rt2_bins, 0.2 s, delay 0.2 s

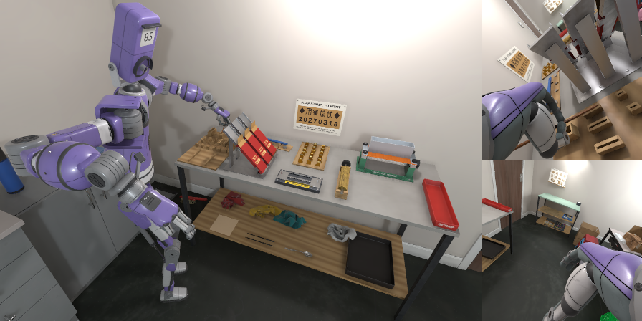R 175 -617 371, 17 19 -97, 76 -65 1, 88, tips 15 -5 124, 24 98 126, 6 98 125, -10 40 66. L 467 472 135, 9 6 -99, -89 45 -5, 0, tips 18 -37 106, 19 -51 108, 7 -44 63, -10 -42 57. Base. Camera 254 -1124 881, 17 83 -54, 98 -20 -1

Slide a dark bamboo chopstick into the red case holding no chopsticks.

0 128 128 128 128 128 128 21 128 128 128 128 128 128 128 128 128 128 128 128 131 117 160 133 130 164 255 128 128 128 128 128 128 128 128 128 128 128 128 128 128 128
